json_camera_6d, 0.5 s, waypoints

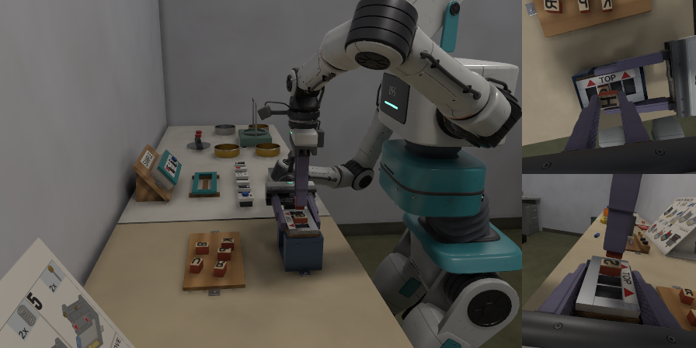R 90 116 976, 10 47 -88, -99 2 -10, 70. L 90 54 961, 0 95 31, -2 -31 95, 29. Base. Camera 505, 0 -95 -31
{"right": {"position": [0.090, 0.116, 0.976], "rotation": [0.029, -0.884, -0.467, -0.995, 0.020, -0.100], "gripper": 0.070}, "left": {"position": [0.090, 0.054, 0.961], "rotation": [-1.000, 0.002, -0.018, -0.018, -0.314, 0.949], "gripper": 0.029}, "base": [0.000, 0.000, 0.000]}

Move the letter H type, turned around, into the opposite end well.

{"right": {"position": [0.090, 0.133, 0.983], "rotation": [0.026, -0.872, -0.489, -0.995, 0.027, -0.101], "gripper": 0.050}, "left": {"position": [0.091, 0.060, 0.947], "rotation": [-0.691, -0.228, 0.686, 0.723, -0.219, 0.655], "gripper": 0.014}, "base": [0.000, 0.000, 0.000]}
